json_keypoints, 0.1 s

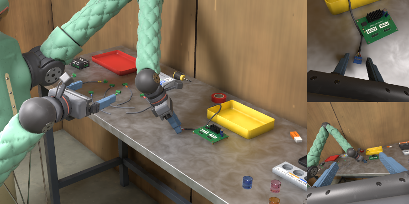R 715 13 321, -19 98 -7, 98 18 -10, 110. L 620 446 19, 36 37 -86, 72 -70 -1, 46. Camera 1746 -749 888, -66 62 -43, 69 72 -1
{"right": {"points": [737.9, -104.2, 329.7, 651.3, 1.2, 327.4, 778.4, 25.2, 314.9]}, "left": {"points": [577.1, 400.8, 121.4, 643.3, 422.9, 18.5, 596.3, 468.6, 18.9]}}

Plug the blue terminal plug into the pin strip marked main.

{"right": {"points": [737.4, -104.4, 329.9, 650.9, 1.1, 327.6, 778.0, 25.1, 315.3]}, "left": {"points": [576.1, 401.0, 121.5, 628.1, 437.1, 18.8, 609.8, 454.9, 18.9]}}
